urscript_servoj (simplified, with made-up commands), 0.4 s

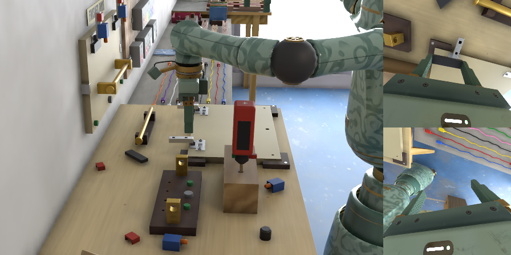R joints 125 65 -86 105 -130 146 -48, 438 -345 280, -1 1 -100, 57 -82 -1, 110. L joints 100 41 -91 82 -125 109 13, 575 258 93, -1 1 -100, 13 -99 -1, 69. Torso joints 268. Base. Camera 390 1494 593, 13 -92 -38, -99 -14 0
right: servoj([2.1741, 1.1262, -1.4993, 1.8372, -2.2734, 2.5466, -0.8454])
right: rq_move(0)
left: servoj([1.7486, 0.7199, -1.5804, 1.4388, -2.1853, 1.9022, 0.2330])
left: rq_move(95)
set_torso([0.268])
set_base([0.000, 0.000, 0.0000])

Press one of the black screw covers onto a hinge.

right: servoj([2.1731, 1.1270, -1.4988, 1.8367, -2.2728, 2.5458, -0.8458])
left: servoj([1.6787, 0.7211, -1.5656, 1.5616, -2.2079, 1.8498, 0.3548])
left: rq_move(108)
set_base([0.000, 0.000, 0.0002])
